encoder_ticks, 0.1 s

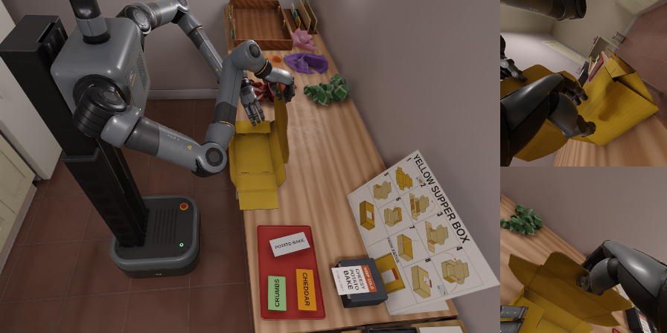R joints 54 17 -50 103 12 -96 65, 596 57 1093, 19 1 -98, 98 2 19, 0, tips 16 38 123, 24 52 123, 6 51 125, -13 52 120. L joints 42 77 -83 107 10 23 23, 516 137 910, 42 -38 -82, -2 90 -43, 48, tips 17 -15 123, 26 -79 125, 6 -79 125, -15 -79 121. Torso joints 709. Base. Camera 368 -780 1743, 10 62 -78, 99 -9 6
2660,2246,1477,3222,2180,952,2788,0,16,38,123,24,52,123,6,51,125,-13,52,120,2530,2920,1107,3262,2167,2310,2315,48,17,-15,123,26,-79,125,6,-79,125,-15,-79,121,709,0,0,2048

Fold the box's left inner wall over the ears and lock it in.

2642,2252,1465,3271,2149,932,2803,0,21,65,110,23,39,117,6,43,120,-13,49,119,2534,2913,1096,3253,2160,2296,2316,32,17,-14,123,25,-67,123,6,-78,125,-16,-80,121,709,0,0,2048
